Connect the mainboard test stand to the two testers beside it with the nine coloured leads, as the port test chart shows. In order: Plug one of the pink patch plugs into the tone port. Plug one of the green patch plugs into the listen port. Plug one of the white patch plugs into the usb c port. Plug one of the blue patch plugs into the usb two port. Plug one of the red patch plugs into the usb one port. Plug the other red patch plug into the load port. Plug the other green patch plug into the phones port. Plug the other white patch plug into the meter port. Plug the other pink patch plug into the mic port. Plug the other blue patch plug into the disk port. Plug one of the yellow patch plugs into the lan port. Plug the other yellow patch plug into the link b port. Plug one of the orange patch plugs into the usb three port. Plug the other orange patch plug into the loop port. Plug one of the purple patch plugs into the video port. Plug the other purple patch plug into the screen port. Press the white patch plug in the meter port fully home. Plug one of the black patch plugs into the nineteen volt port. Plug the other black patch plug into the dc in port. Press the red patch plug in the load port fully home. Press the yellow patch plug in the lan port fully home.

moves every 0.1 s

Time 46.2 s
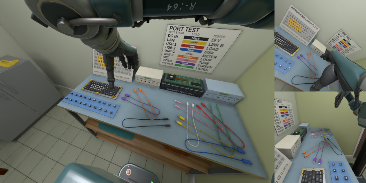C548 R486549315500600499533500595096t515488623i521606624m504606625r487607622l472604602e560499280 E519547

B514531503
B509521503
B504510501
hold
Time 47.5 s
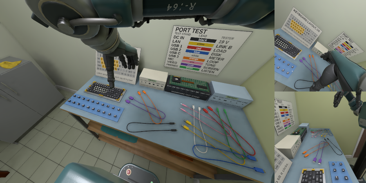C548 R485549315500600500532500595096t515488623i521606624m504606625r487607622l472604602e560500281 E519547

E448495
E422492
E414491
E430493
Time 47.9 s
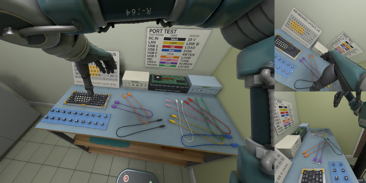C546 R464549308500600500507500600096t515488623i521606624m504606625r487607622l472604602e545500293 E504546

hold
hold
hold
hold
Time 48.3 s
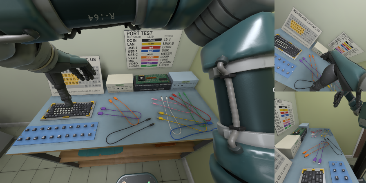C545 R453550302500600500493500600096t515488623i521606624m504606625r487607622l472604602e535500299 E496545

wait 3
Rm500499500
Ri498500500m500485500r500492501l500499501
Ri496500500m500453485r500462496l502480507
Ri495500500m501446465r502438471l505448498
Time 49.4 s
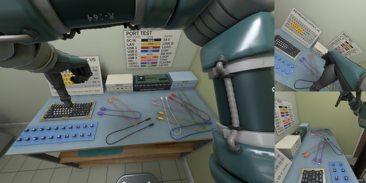C545 R453550302500600500493500600072t515488623i515605624m506544576r490540568l479538565e535500299 E496545

Rr500500498
R504504501t500505501i500495501m500500499l500501497
R511510505500502501500t500511502i500489502
R522518512500503502500t500512501i500488501
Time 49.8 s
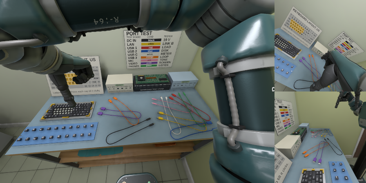C545 R455551303500600500494500600063t515493624i515599625m506544574r490540566l478539560e537501300 E496545

R532527517500504503500t500511499i500487494
R540534521500505503500t500510494i500489490
R544537523500506504500t500511487i501489483
R545538524500507504500t501511484i501490488
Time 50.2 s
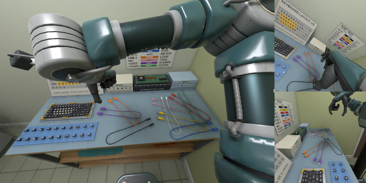C545 R470564312495600500500500600038t516509619i516581614m506544574r490540566l478539560e553509305 E496545

R545539524500507504500t501509488i501490493
R544539523501506503500t501511494i501490499
R544539524501506503500t501510498i501490500
R544539524501506504500t501510499i501495500e549530491
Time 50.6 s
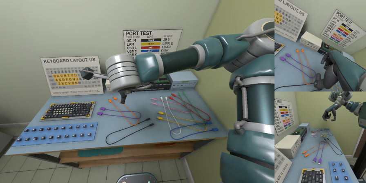C545 R486579321490600501508500600021t517521607i517570608m506544574r490540566l478539560e573522306 E496545

R545539524501506504500t500503500
R545538524501506504500t500503498i501493497m500500498r500501498l501500498
R545538524501507503500t500496500i500498500m499500500r500501500l501500500
R545539524501507503500t500502500m500500501
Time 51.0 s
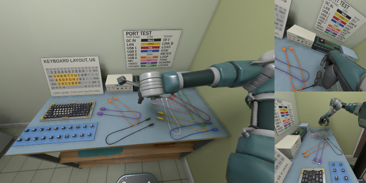C545 R507597333484599503518501598011t517527606i518562606m506544573r490540565l479539559e592536299 E496545

R545539524501507504500t500505499i500496499m501500500r499500500l500500499
R545539524502506504500t500501500i500501500m500500501r500499500l500499500
R545538525502506504500t500501501
R543537524502506503500r500500501l500500501e522519476
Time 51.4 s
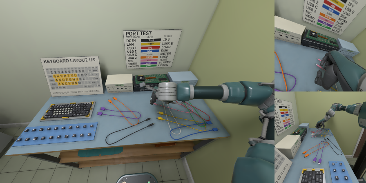C545 R523611342479598505526500597009t517529606i518563607m506543574r490540566l479539559e605548289 E496545

R541535522502506503500e516514480
R531531516502505502500e510513487
R517527508501503501500
R505519503
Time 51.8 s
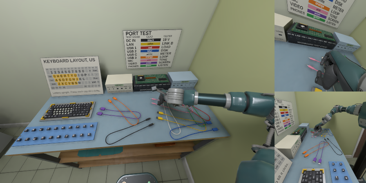C545 R538627350476597508533500594009t517530607i518565607m506543575r490540566l479539560e610553283 E496545

R500509500
hold
hold
hold
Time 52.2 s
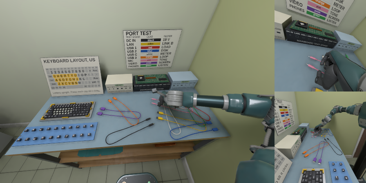C545 R538629351476597509533500594009t517530607i518565607m506543575r490540567l479539560e610554284 E496545

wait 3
R498499499
hold
hold
R499499499
hold
R499500499
R496505502500501501500
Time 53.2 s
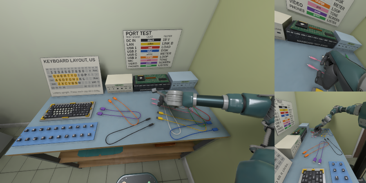C545 R538629351476597509533500594009t517530607i518565607m506543575r490540567l479539560e610554284 E496545

R493512506500502501500
R489519509500503500500
R488522510
R491522508500502500500
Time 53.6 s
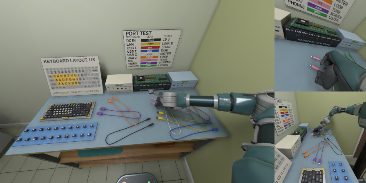C545 R535636354476597509536500593009t517530607i518565607m506543575r490540567l479539560e605557290 E496545

R495520505
R497516502
R498511500
R499505499
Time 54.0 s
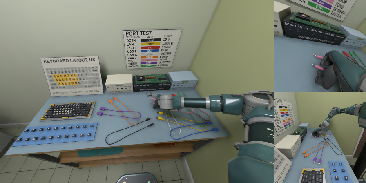C545 R533643356475596509537501593009t517530607i518565607m506543575r490540567l479539560e602561292 E496545

Rt500499500
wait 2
Rt500499501
Rt500504501i500496501
R499499499
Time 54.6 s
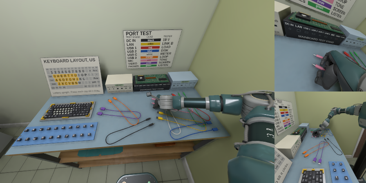C545 R533643356475596509537500593008t517530606i518563608m506543575r490540567l479539560e602561293 E496545

Ri500495500
Rt500503500i501495500
Ri501495500
Rt500502500i500495500
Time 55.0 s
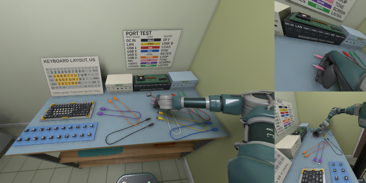C545 R533643356475596509537500593002t518534606i519558608m506543575r490540567l479539560e602561292 E496545

Rt500503500i500495500
Rt500501500i500499500
R500496498t500505497i501494496m500500498r500500498l500500499
R500489498t502512493i503488492m500500497r500500497l501500497
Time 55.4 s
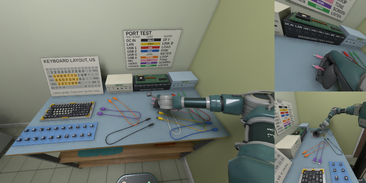C545 R533643356476597509537500593000t518535606i519555608m506543574r490540566l479539560e603561292 E496545

R499477499t502516489i504484488m500500497r500500497
R499465499t501512493i502488492m500500497r500500497l501501497e506482495
R508461500500504500500t501507496i502492495m500500497r500500497e509481491
R525465501500510500500t500505497i501493496m500500497r500500497l500500498e513485483
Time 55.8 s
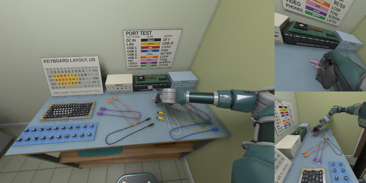C545 R536629356476596510541500591000t518536605i520555608m506543569r490540562l479540556e605555290 E496545

R542476503500517500500m500500497r500500497l500500498e515491480
R553488504500521500500m500500497l500500498e516497478
R559496505500524500500m500500497r500501497l500501498e514501479
R561499504500525500500t500508497i501492496m500500497l500501498e513501480
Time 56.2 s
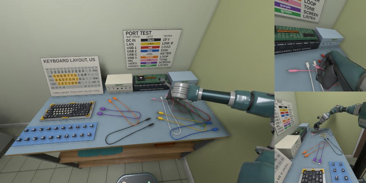C545 R558624358480596517566500575000t518536605i519554607m506543565r490540558l479540553e612552281 E496545

R560499505500524500500
R560498505500524499500m500501498r500501499l500501498
R560500505499525499500
R560499505500525500500
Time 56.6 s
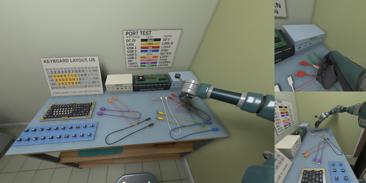C545 R584624361487597523588501547000t518536606i519554608m506544563r490542557l478542551e615553275 E496545

R560499505500524500500i502491494r499501499
R560499504500524499500i502491495
R554501508500523499500i502491494r500501499e496499506
R546505515500520500500t501511494i502489493m500501500e492499515
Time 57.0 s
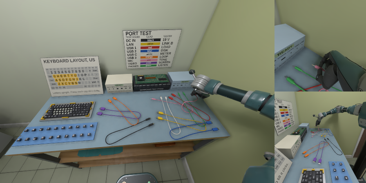C545 R608625365495597525599501516000t518536606i519554608m506545563r490542556l478542551e616554274 E496545

R530509521500513500500t502512493i502488491
R513513521t502514492i503486490
R501510516t502516491i504485489
Rt502518490i504483488
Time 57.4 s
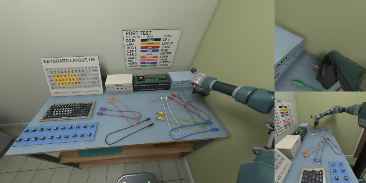C545 R614629372497597525600501508000t518536606i519554608m506545563r490543556l478542551e611555281 E496545

R498499500t502516491i504485489
Rt501511494i503488492m500500499r499501499
Rt501507496i502492495
hold
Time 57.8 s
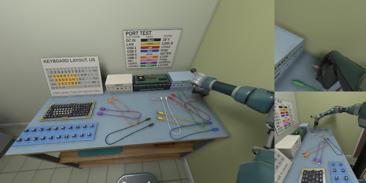C545 R613629372497597526600501508000t518536606i519554608m506545562r490543555l478542550e611555282 E496545

hold
hold
R499499499
R499500505499501499500t500508496i500491494
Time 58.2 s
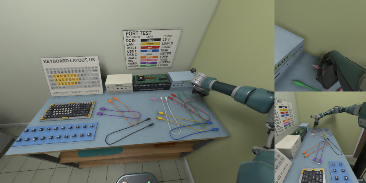C545 R613629373497597526600500508000t518536606i520554608m506545562r489543555l478542550e611555282 E496545

R499500515497503499500
R497501525496504499500
R497502530495504499500
R497503528496503499500
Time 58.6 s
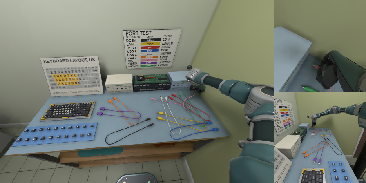C545 R613630383500598519600500503000t518536606i519554608m506545562r489543555l478542550e602556292 E496545

R497503522t501509495i502490493m500500501
R498503513t501511494i503488492
R499501505t500508496i501491494
hold
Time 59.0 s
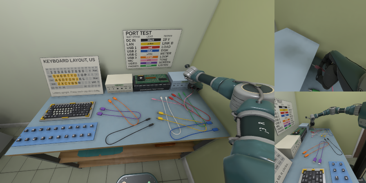C545 R613632388500598519600499502000t518536606i519554608m506545563r489543555l478542550e596559298 E496545

hold
hold
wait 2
R500498501
R500498503501499500500
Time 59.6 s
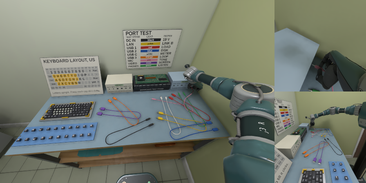C545 R613632388500598519600499502000t518536606i519554608m506545563r489543555l478542550e595559299 E496545

R499499503
hold
hold
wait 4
R499498498
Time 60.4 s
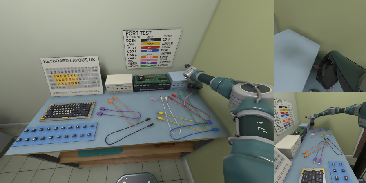C545 R613632389500598520600499503000t518536606i519554608m506545563r489543555l478542550e595559299 E496545

hold
hold
hold
R499499499499500499500
R498499500498500499500
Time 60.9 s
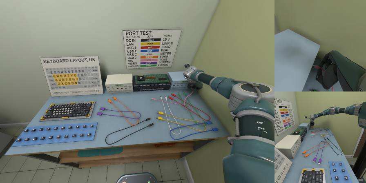C545 R613632389501598519600499503000t518536606i519554608m506545563r489543555l478542550e595559299 E496545

R498500502498500500500
R498500503
hold
hold
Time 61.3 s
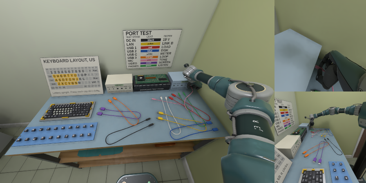C545 R613632391500598517600499503000t518536606i519554608m506545563r489543555l478542550e593559301 E496545

hold
hold
hold
R498499500500501500500
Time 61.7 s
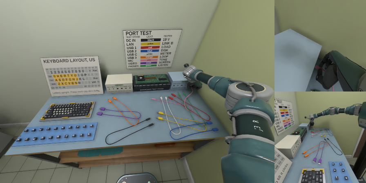C545 R613632391500598517600499503000t518536606i519554608m506545563r489543555l478542550e593559301 E496545

R497499502500503500500t501509496i502490494
R497499503500504500500
R496499503500503500500t502511494i503488492
R497499504500502500500t503513493i503486491
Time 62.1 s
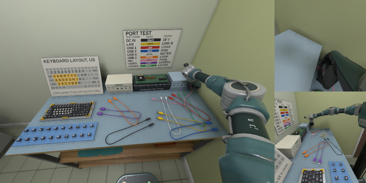C545 R612632392501599517600499498000t517536606i519554608m506545563r489543555l478542550e590560303 E496545

R497499505500502500500t503515491i504485489
R497499505t503517490i504483487
R496498505500501500500t504519488i505481485
R496499506500501500500t505520488i505480484
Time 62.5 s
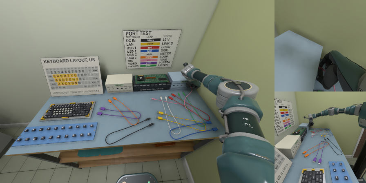C545 R612632393502599517600499496000t516536606i519554608m506545563r489543555l478542550e587561305 E496545

R496499507
R497498506501500500500
hold
R496498504
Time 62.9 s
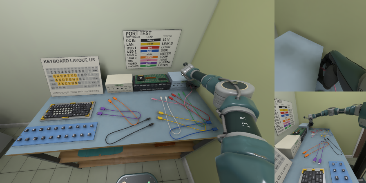C545 R612632394502599517600499495000t515537606i519554608m506545563r489543555l478542550e586562306 E496545

hold
hold
R496498502
hold
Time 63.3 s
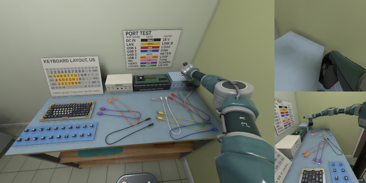C545 R612632394502599517600499495000t515537606i519554608m506545563r489543555l478542550e585562306 E496545

hold
R497498500500498500500
R498498499500496500500
R499498498500496500500
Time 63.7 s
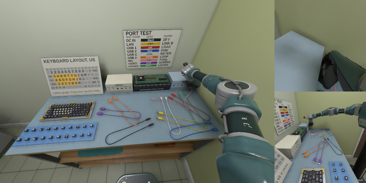C545 R612632394501599517600499498000t516537606i519554608m506545563r489543555l478542550e587561305 E496545

R499498498500496500500
R499499498
R498499498
hold
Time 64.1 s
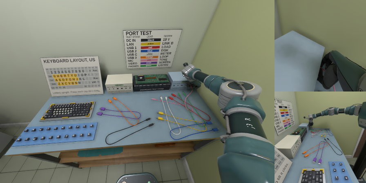C545 R612632393501599517600499501000t517537606i519554608m506545563r489543555l478542550e588561304 E496545

Rt505518490i505481486
Rt505520488i505479484
hold
Rt504516491i504484488
Rt501506498i501494497
R499499499t500499500i500501500
Rt500499500
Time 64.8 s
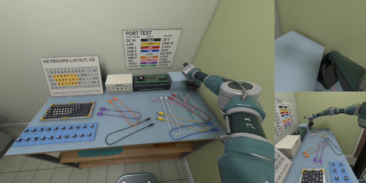C545 R612632394501599517600499501000t516536606i519555609m506545563r489543555l478542550e588561304 E496545

Rt500498500i500502500
Rt500497500i499502499
Rt500494500i499507499m500499502r500499501l500499501
Rt501495500i499508499m500499505r501497503l501497503
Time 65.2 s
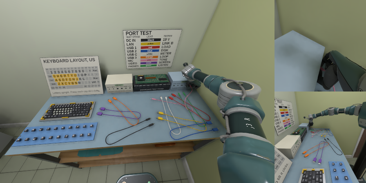C545 R612632394501599517600499501006t516531606i518560608m506545564r490542556l478541551e588561304 E496545

Rt501499500i500504500m500500506r500499505l500499504
Rm500500506r500499504l501499503
Ri500499500m500500505r500499506l501500505
Rt500501500m500499505r500499505
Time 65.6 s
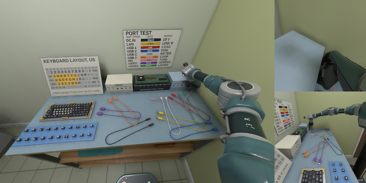C545 R612632394501599517600499501007t517531606i518563608m506544571r490541562l479539555e588561304 E496545

R499498498m500500502r500500504l500500504
R499492498501500500500m500500502r500500502
R499485496502499500500
R500481490507498500500
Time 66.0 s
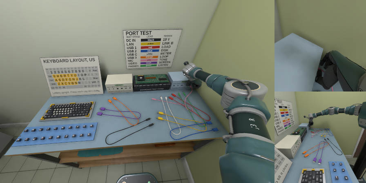C545 R612629393501598518600499501006t517532606i518563608m506544574r490540566l478539559e590559302 E496545

R502482483512497500500
R502484479516497501500
R501485479517497502500
R499487482515497502500
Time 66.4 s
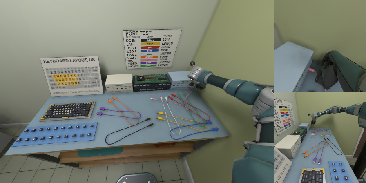C545 R613622386498592540600500506006t517532606i518563608m506544574r490540566l478539559e605555289 E496545

R499490486511498501500
R499494492506499501500
hold
R499499499
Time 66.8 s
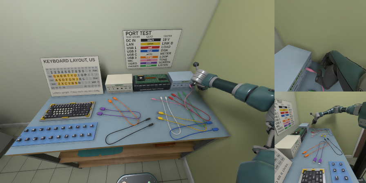C545 R613620384496588547600500507006t517532606i518563608m506544574r490540566l478539559e610554282 E496545

hold
hold
R493500495498499499500t500497500i500502500
R485501491495498499500e497496503
R475503487491497499500
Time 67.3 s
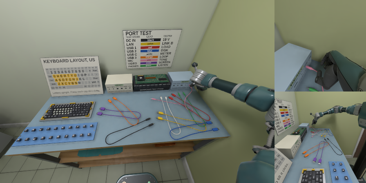C545 R610621382496590544600500509009t517530606i518564608m506544574r490540566l478539559e610554282 E496545

R469503484489497499500
R466505482488496499500
R468505483489496499500
R478508489492498499500
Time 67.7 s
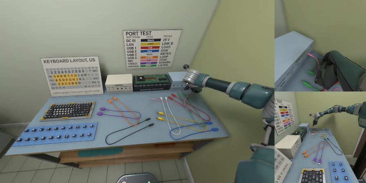C545 R598623375496595529599500514010t517529606i518565608m506544574r490540566l478539559e608553285 E496545

R489511494496499499500
R496509497
hold
hold
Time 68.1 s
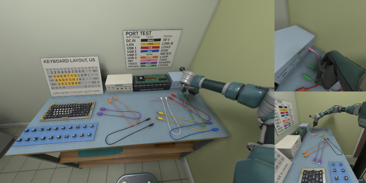C545 R595626374496597526599500515010t517529606i518565608m506544574r490540566l478539559e607554287 E496545

hold
hold
R502507503
R505515508
R507522512499500500500
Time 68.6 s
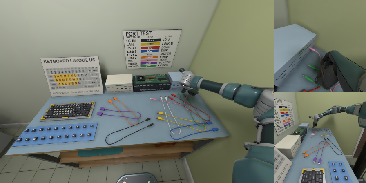C545 R596629376496597526599500515010t517529606i518565608m506544574r490540566l478539559e606555288 E496545

R508525513
R506526511
R504524507
R502518503
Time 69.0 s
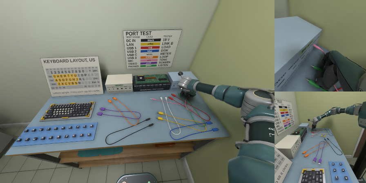C545 R599641381496597525599500515010t517529606i518565608m506544574r490540566l478539559e602560292 E496545

R500513500
R500507499
hold
hold
Ri499500500
